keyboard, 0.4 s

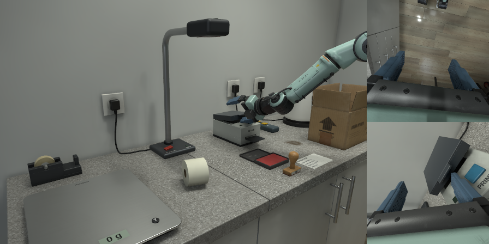R 226 262 1067, -54 31 78, 61 78 11, 94. L 519 101 373, 0 100 0, 56 0 -83, 94. Camera 403, 0 28 96, 100 1 0

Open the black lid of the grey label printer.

R> d9 r16 w10 k8 e5 j12
